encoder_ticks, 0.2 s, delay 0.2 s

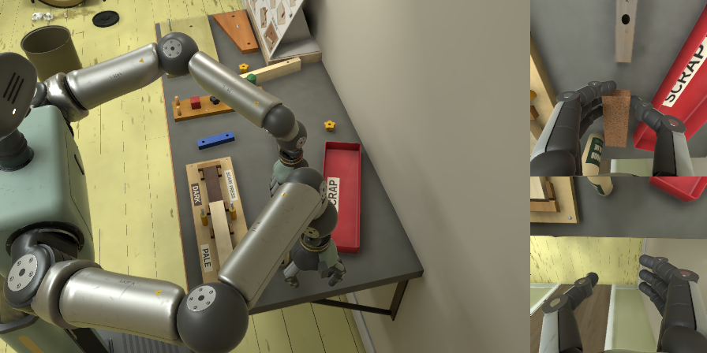R joints 115 42 -112 94 -83 18 140, 562 -271 161, 0 2 -100, 100 -1 0, 60, tips 0 -39 145, 23 38 147, 0 38 147, -23 38 147. L joints 107 1 -125 67 -64 28 -35, 625 35 66, 0 1 -100, 98 -22 0, 34, tips 0 23 144, 23 -12 143, 0 -28 147, -23 -27 146. Torso joints 726. Base. Camera 340 -758 1132, 17 63 -76, 95 -31 -5
3355,2525,778,3117,1099,2258,3643,60,0,-39,145,23,38,147,0,38,147,-23,38,147,3265,2063,622,2815,1324,2367,1649,34,0,23,144,23,-12,143,0,-28,147,-23,-27,146,726,0,0,2048

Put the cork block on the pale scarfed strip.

3353,2524,778,3115,1100,2258,3643,60,0,-40,145,23,38,147,0,38,147,-23,38,147,3387,2210,709,3129,1279,2331,1803,19,0,7,139,23,-15,144,0,-11,143,-23,-13,143,727,0,0,2048
